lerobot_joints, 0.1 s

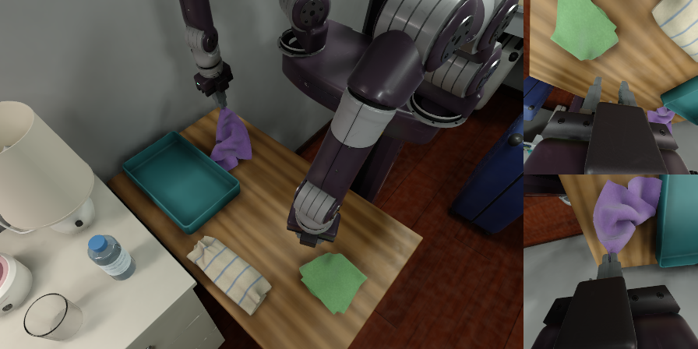R joints 32 43 -9 146 -41 7 -77, 253 -329 162, -13 -1 -99, 99 -7 -13, 2. L joints -5 37 27 93 11 34 20, 408 132 142, -20 -9 -98, 42 -91 0, 34. Torso joints 807. Base. Camera 706 275 790, -43 -42 -80, -68 73 -2
{"right_j1.pos": 32.1, "right_j2.pos": 43.4, "right_j3.pos": -8.7, "right_j4.pos": 146.2, "right_j5.pos": -41.2, "right_j6.pos": 6.6, "right_j7.pos": -77.0, "right_grip.pos": 2, "left_j1.pos": -5.2, "left_j2.pos": 36.6, "left_j3.pos": 27.1, "left_j4.pos": 93.0, "left_j5.pos": 11.1, "left_j6.pos": 34.4, "left_j7.pos": 20.2, "left_grip.pos": 36, "t1.pos": 806.9, "forward.pos": 0.0, "left.pos": 0.0, "turn_left.pos": 0.0}

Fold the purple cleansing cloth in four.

{"right_j1.pos": 28.5, "right_j2.pos": 39.1, "right_j3.pos": -12.7, "right_j4.pos": 147.5, "right_j5.pos": -15.1, "right_j6.pos": 14.0, "right_j7.pos": -99.8, "right_grip.pos": 2, "left_j1.pos": -5.2, "left_j2.pos": 36.8, "left_j3.pos": 27.1, "left_j4.pos": 92.9, "left_j5.pos": 11.1, "left_j6.pos": 34.4, "left_j7.pos": 20.2, "left_grip.pos": 36, "t1.pos": 807.3, "forward.pos": 0.2, "left.pos": 0.1, "turn_left.pos": 0.0}
